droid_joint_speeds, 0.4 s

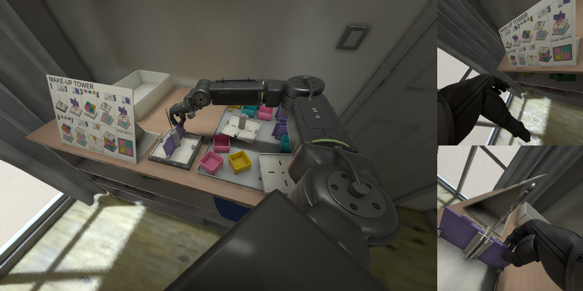R joints 88 57 -96 96 82 -37 12, 600 -207 114, 11 12 -99, 84 52 16, 10, tips 12 28 105, 20 50 105, 5 51 105, -9 36 48, -19 35 44. L joints -25 127 30 118 88 -50 57, 504 264 248, 0 0 -100, -100 0 0, 81, tips 13 10 103, 18 -89 104, 3 -90 105, -11 -90 102, -24 -88 86. Torso joints 700. Base. Head -38 49. Camera 115 -48 527, 52 -40 -76, -61 -79 0

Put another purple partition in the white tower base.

[0.30, 0.23, -0.02, 0.18, -0.15, -0.27, 0.44, 0.83, 0.000, 0.002, 0.000, 0.000, -0.003, 0.001, 0.001, -0.004, 0.000, 0.000, -0.001, 0.009, 0.001, -0.001, 0.006, 0.00, 0.00, 0.00, 0.00, 0.00, 0.00, 0.00, 0.00, 0.000, 0.000, 0.000, 0.000, 0.000, 0.000, 0.000, 0.000, 0.000, 0.000, 0.000, 0.000, 0.000, 0.000, 0.000, 0.000, 0.000, 0.000, 0.000, 0.00, 0.00]
